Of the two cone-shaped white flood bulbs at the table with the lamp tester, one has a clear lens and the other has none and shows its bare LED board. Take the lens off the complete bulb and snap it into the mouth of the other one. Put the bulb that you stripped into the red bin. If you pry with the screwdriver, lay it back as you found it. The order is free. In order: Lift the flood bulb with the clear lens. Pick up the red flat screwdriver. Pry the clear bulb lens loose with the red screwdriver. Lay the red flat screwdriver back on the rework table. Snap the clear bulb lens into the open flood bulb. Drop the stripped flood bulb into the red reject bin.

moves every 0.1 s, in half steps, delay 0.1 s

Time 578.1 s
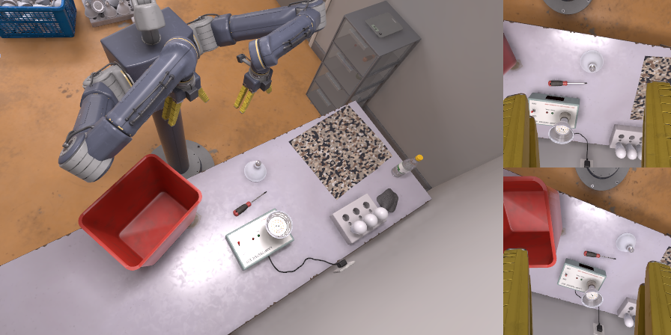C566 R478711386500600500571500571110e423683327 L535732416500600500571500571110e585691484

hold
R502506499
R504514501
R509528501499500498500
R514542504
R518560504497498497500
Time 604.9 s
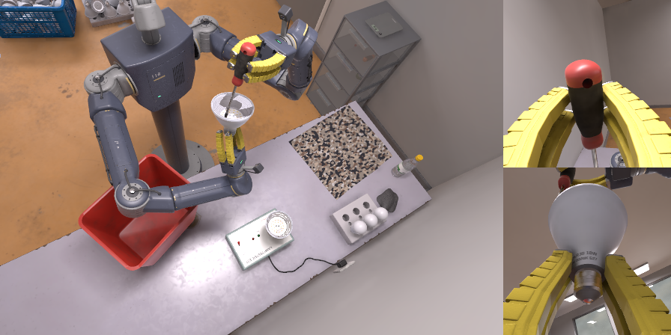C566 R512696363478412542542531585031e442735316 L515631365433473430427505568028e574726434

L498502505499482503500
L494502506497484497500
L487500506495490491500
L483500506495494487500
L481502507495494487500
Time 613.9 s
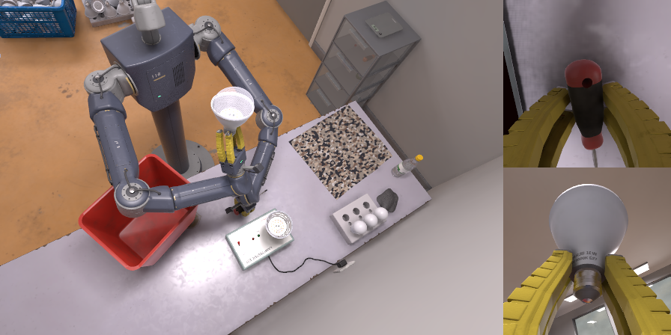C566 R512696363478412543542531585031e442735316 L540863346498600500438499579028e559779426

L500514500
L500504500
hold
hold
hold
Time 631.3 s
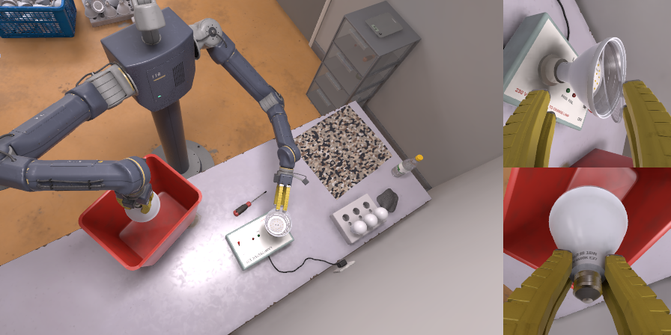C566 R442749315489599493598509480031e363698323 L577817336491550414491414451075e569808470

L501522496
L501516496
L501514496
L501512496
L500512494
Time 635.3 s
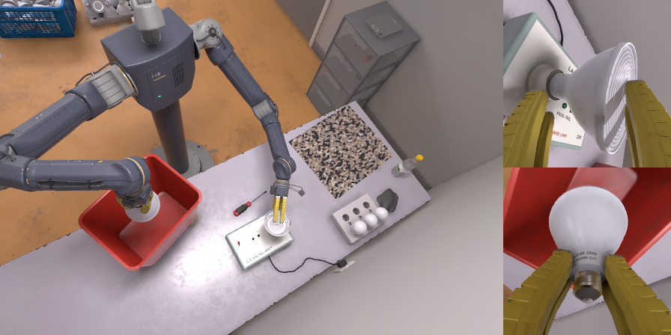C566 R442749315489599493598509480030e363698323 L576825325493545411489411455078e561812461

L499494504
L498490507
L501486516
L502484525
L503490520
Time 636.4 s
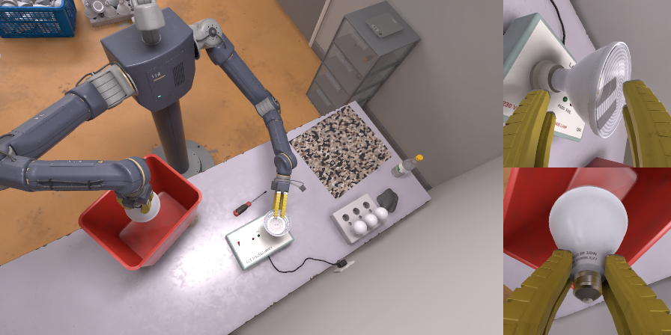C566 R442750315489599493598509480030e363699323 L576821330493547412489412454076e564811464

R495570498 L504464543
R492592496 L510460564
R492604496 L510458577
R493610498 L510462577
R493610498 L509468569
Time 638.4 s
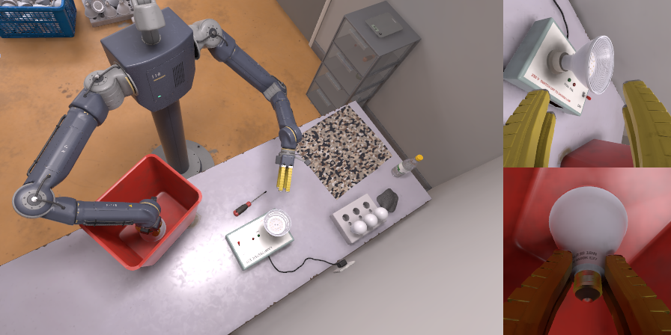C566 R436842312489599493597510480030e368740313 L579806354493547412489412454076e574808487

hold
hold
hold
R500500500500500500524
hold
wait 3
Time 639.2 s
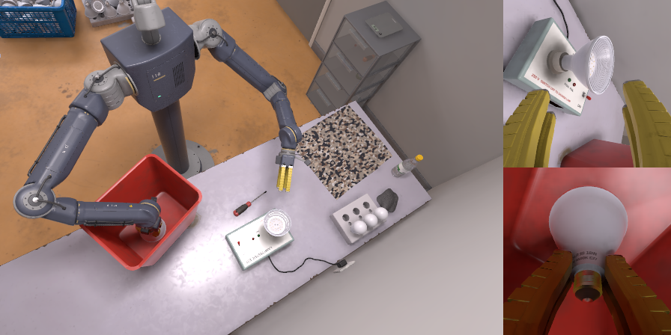C566 R436842312489599493597510480030e368740313 L579806354493547412489412454076e574808487

hold
hold
hold
hold
R502492499
R502484499
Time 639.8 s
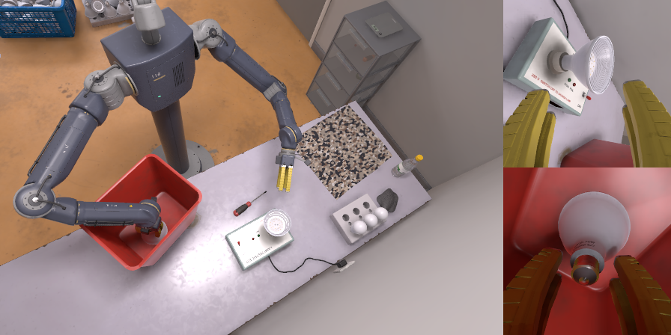C566 R436842312489599493597510480055e368740313 L579806354493547412489412454076e574808487

R503468501
R503454501
R505434502
R505422502
R506408504
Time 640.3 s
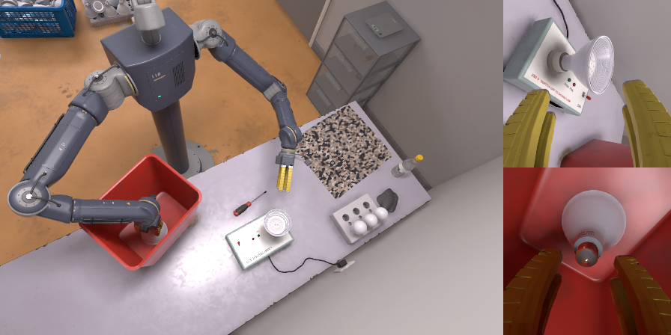C566 R437832312489599492597510480055e366736313 L579806354493547412489412454076e574808487

R508400504
R508394504
R508392504e491448510
R508392504e493448511
R508392504e495450510
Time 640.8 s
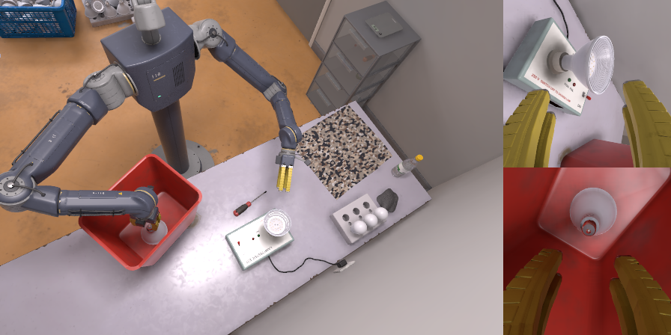C566 R438807313489599492598509480055e362725316 L579806354493547412489412454076e574808487

R508392504e498452511
R508392504e500450513
R508390504e502448512
R508392504e505448513
R508404504e506452513
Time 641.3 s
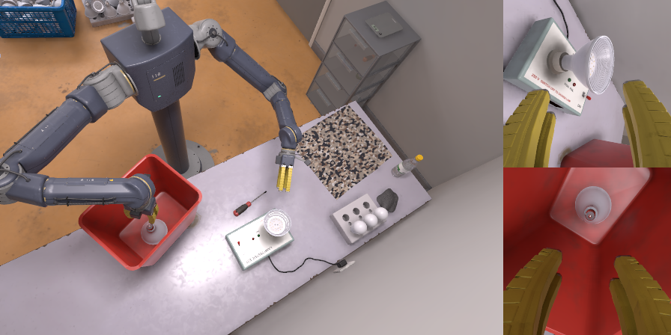C566 R440778314489599492598509480055e361713319 L579806354493547412489412454076e574808487

R507420502502500499500e506458513
R504442501e505468509
R503462501e506480506
R502482499
hold
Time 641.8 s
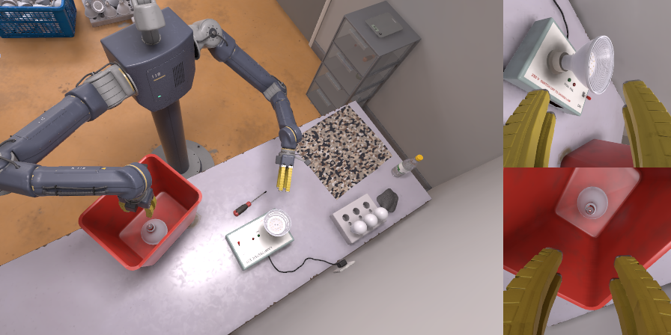C566 R442759315489599493598509480055e361703322 L579806354493547412489412454076e574808487

hold
hold
hold
hold
hold
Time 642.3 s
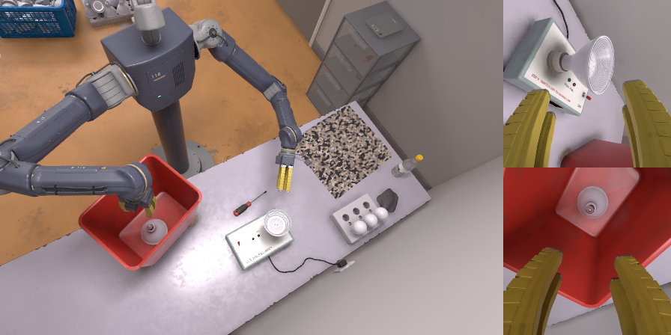C566 R442759315489599493598509480055e362703322 L579806354493547412489412454076e574808487

hold
hold
hold
hold
hold
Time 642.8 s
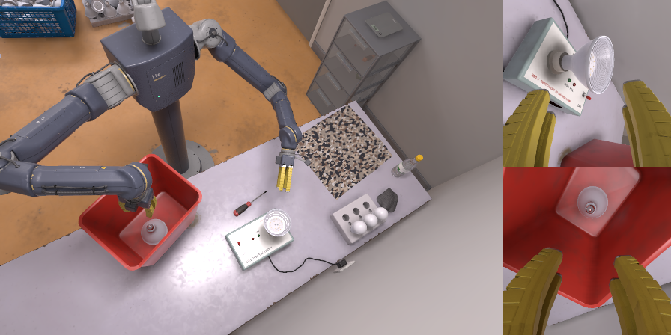C566 R442759315489599493598509480055e362703322 L579806354493547412489412454076e574808487

done
